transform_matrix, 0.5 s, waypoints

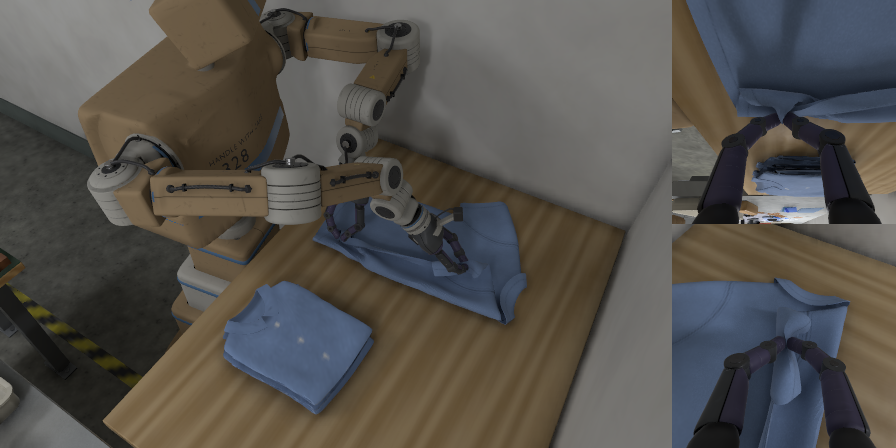R 583 13 855, 66 18 -73, 26 -97 0, 0, tips 0 -5 147, 0 10 147. L 312 -3 842, -3 -30 -95, 100 -9 0, 0, tips 0 6 146, 0 -10 147. Base. Camera 622 -723 1744, -28 61 -74, 92 39 -2
right matrix: 0.704 0.257 0.662 0.583 0.184 -0.967 0.179 0.013 0.686 -0.004 -0.728 0.855; gripper: 0.000; thumb: 0.000 -0.005 0.147; index: 0.000 0.010 0.147
left matrix: 0.083 0.996 -0.027 0.312 0.951 -0.088 -0.297 -0.003 -0.298 -0.001 -0.955 0.842; gripper: 0.000; thumb: 0.000 0.006 0.146; index: 0.000 -0.010 0.147
base: 0.000 0.000 0.000

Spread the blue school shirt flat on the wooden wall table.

right matrix: 0.667 0.326 0.670 0.584 0.230 -0.945 0.231 0.018 0.709 0.000 -0.706 0.832; thumb: 0.000 0.020 0.130; index: 0.000 -0.027 0.123
left matrix: 0.084 0.996 -0.027 0.312 0.949 -0.089 -0.302 0.000 -0.304 0.000 -0.953 0.830; thumb: 0.000 -0.020 0.130; index: 0.000 0.027 0.123
base: 0.000 0.000 0.001
